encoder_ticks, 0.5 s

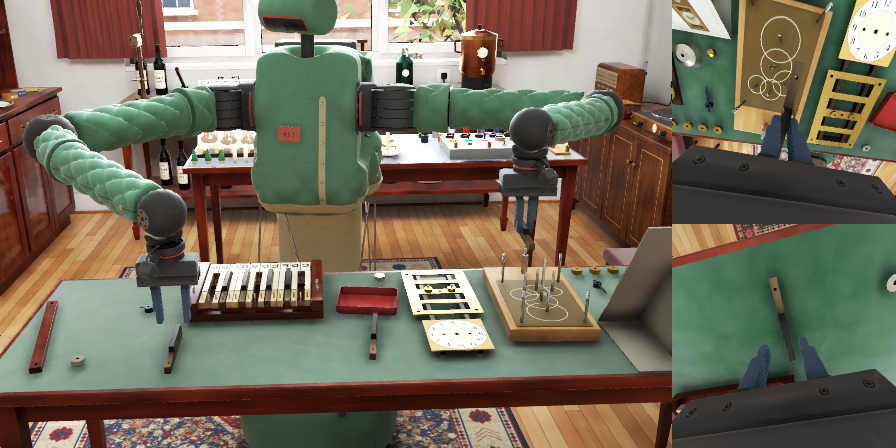R joints 92 36 -97 88 92 -84 -137, 870 -152 874, -1 0 -100, 16 -99 0, 40. L joints 98 84 -91 117 -87 95 37, 610 536 978, 0 0 -100, 7 -100 0, 11. Torso joints 577. Base. Camera 2026 288 1490, -93 -10 -34, -10 99 -1
3091,2453,944,3053,3092,1094,493,40,3159,3000,1011,3381,1059,3131,2473,11,577,0,0,2048

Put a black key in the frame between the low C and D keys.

3077,2445,941,3033,3078,1108,482,40,3158,2862,1012,3452,1076,3110,2702,0,576,0,0,2048
